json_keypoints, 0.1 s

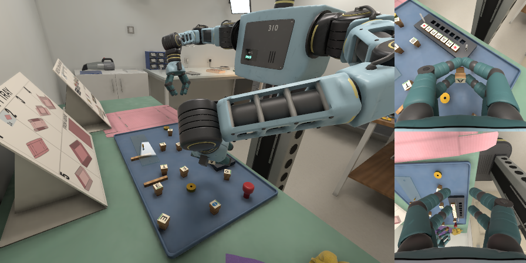R 307 -273 167, 0 34 -94, -100 0 0, 30, tips 19 -24 131, 19 23 131, -19 23 131, -19 -23 131. L 405 149 108, -56 -48 -68, -64 77 -1, 0, tips 18 8 127, 19 -3 125, -19 -14 130, -19 15 130. Base. Camera 671 471 374, -49 -75 -44, -85 52 6
{"right": {"points": [307.2, -314.4, 280.3, 332.3, -273.5, 167.5, 282.0, -273.4, 167.5], "thumb": [18.5, -23.5, 130.5], "index": [18.6, 23.0, 131.0], "middle": [-18.6, 22.8, 131.0], "ring": [-18.6, -23.0, 131.0]}, "left": {"points": [472.7, 206.7, 189.5, 399.1, 156.9, 108.3, 411.9, 141.5, 108.5], "thumb": [18.4, 7.8, 127.2], "index": [18.6, -2.7, 125.4], "middle": [-18.6, -14.5, 130.0], "ring": [-18.6, 15.2, 130.0]}, "base": [0.0, 0.0, 0.000]}

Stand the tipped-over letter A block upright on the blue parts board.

{"right": {"points": [306.7, -315.0, 280.3, 332.0, -274.0, 167.5, 281.5, -273.9, 167.5], "thumb": [18.5, -23.4, 130.5], "index": [18.6, 23.5, 130.7], "middle": [-18.6, 22.5, 131.1], "ring": [-18.6, -23.3, 131.0]}, "left": {"points": [472.1, 175.2, 205.2, 404.1, 166.7, 106.2, 409.2, 147.3, 106.4], "thumb": [18.4, -2.2, 122.2], "index": [18.6, 12.5, 116.3], "middle": [-18.6, 14.5, 114.0], "ring": [-18.6, -13.8, 114.0]}, "base": [-0.1, -0.1, 0.000]}
